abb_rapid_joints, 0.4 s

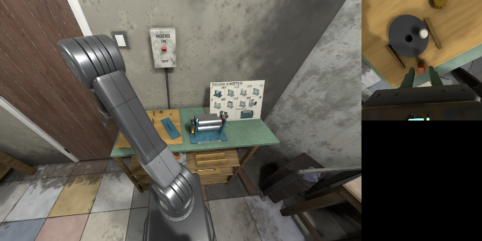R joints -44 39 102 1 38 -111, 403 248 46, -1 0 -100, -43 -90 0, 38. Torso joints 459. Base. Head -5 44. Camera -87 -6 684, 71 -7 -70, -9 -100 0
MoveAbsJ [-44.5,39.5,102.3,0.5,38.4,-110.7], vmax, fine, tool0;
g_MoveTo 37.5;
Set_torso [459.5];
Set_base [0.0,0.0,0.0];
Set_head [-5.3,44.4];

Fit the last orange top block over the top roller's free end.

MoveAbsJ [-44.5,40.3,102.4,0.5,37.3,-110.6], vmax, fine, tool0;
g_MoveTo 0.0;
